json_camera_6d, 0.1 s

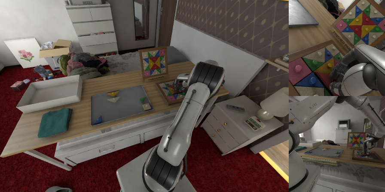R 312 -62 993, -3 66 75, -62 -60 50, 5, tips 21 53 177, 34 80 178, 9 80 178, -14 59 86, -30 57 77. Base. Camera 728, 0 -69 -72
{"arm": {"position": [0.312, -0.062, 0.993], "rotation": [-0.782, 0.454, -0.427, -0.622, -0.603, 0.499], "gripper": 0.005, "thumb": [0.021, 0.053, 0.177], "index": [0.034, 0.080, 0.178], "middle": [0.009, 0.080, 0.178], "ring": [-0.014, 0.059, 0.086], "little": [-0.030, 0.057, 0.077]}, "base": [0.000, 0.000, 0.000]}

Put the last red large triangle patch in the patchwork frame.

{"arm": {"position": [0.311, -0.057, 0.997], "rotation": [-0.782, 0.455, -0.425, -0.622, -0.603, 0.499], "gripper": 0.000, "thumb": [0.021, 0.058, 0.175], "index": [0.033, 0.078, 0.177], "middle": [0.009, 0.077, 0.177], "ring": [-0.015, 0.059, 0.085], "little": [-0.030, 0.057, 0.077]}, "base": [0.000, 0.000, 0.000]}
